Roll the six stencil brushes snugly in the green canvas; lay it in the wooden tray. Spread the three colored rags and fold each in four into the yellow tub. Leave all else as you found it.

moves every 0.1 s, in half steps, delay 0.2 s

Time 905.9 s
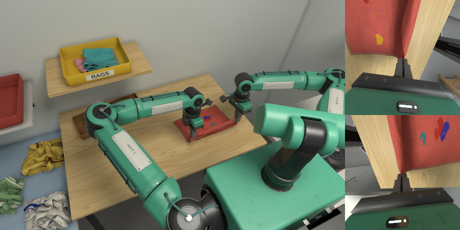C548 R584713433506599486459516590003e673653435 L528712410507599485541484410002e445641372

R511522479498498498500e506502498 L509522478496498498500
R511524479496498498500e504506498 L509522478496496498500e500512502
R511524479 L509524478
R509520482502498500500 L507520482502498500500
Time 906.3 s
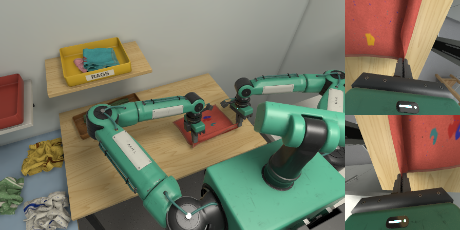C548 R586718429509598483457519588003e674654435 L530717405508598482542480411002e445644372

R507522480508498504500 L507524480508498504500
R505520482514498507500 L507522482516500507500
R505516486516500509500 L507516486516500507500
R504510492512500507500 L505510490510500505500
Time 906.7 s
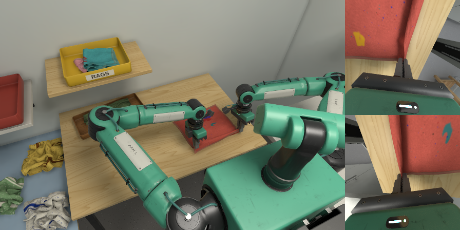C548 R588723425508598484456518588003e676657434 L531722401508598483544481412002e445646373

R502504496 L500504494506500504500
L498500498
hold
hold
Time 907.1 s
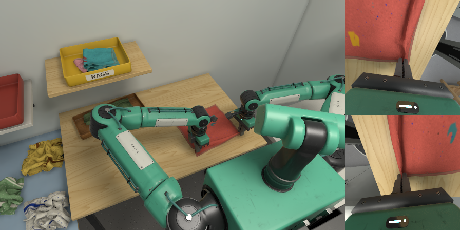C548 R589726423503600492455508589003e679658432 L533725399504600492544491411002e446645374

R500500496506500502500 L500502496504500502500
R502504494510500504500 L500504496510500505500
R502506492510500504500 L500504496512500505500
R502504494508500504500 L500504496510500505500
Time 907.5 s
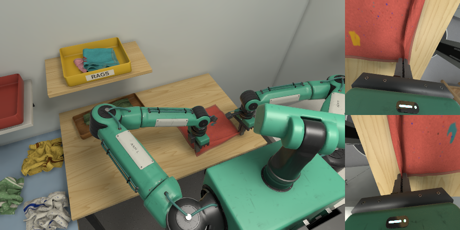C548 R589726423503600494455507589003e680658432 L533726399503600493544492411002e446644374

R500502496 L498504496506500504500
R500500496502500500500
hold
L500498498
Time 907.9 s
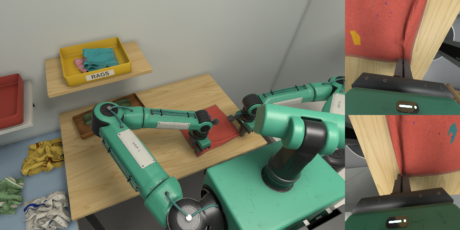C548 R590728422500600499455501589003e681659431 L533727399499600500545501411002e448643375

hold
hold
R500500500
hold
hold
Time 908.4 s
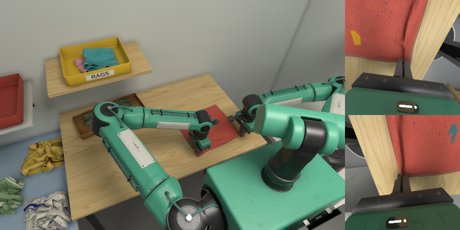C548 R590728422501600500455501589003e681659431 L533727399499600500545501411002e448643375

hold
R500500498 L498500498
L498502498
R500502498 L500502498
L500502498
hold
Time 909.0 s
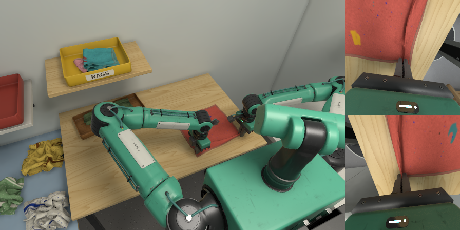C548 R590728423501600500455501589003e681659431 L533727399500600500545501411002e448643375

hold
hold
R502500494500500500523 L500500496500500500520
R504500490 L502500490
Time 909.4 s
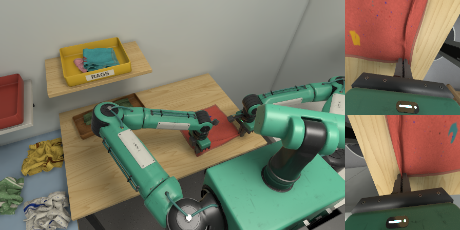C548 R590728423501600500455500589003e681659431 L533727399500600500545501411002e448644375

R505500486 L503500486
R505500486 L503500486
R503500488 L504500490
R502500492 L502500494
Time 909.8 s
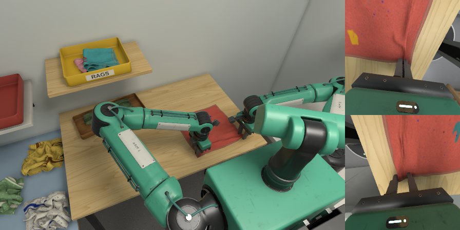C548 R591728421500600500455500589026e682659430 L533727398500600500545501411002e448644375

L500500496
hold
hold
hold
